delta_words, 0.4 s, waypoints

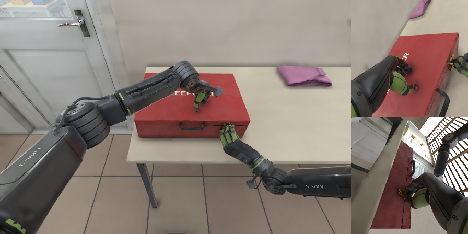R 205 527 399, -6 -2 100, -97 -24 -7, 6, tips 15 37 123, 20 58 125, 4 58 126, -13 53 121, -28 55 109. L 103 478 500, 1 100 2, -59 2 -81, 40, tips 15 -19 125, 21 -74 125, 4 -75 125, -13 -75 122, -27 -77 109. Base. Head 0 48. Camera 615, 0 74 67, 100 0 0

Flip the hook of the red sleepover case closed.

R left 4 up 2 away 1 ccw 2 tipright 8 close 6t502521492i500486495m500490495r500500500l500500500 L down 12 tipaway 0 close 15t504492500i500500500m500499500r500501500l500500500 B500500500
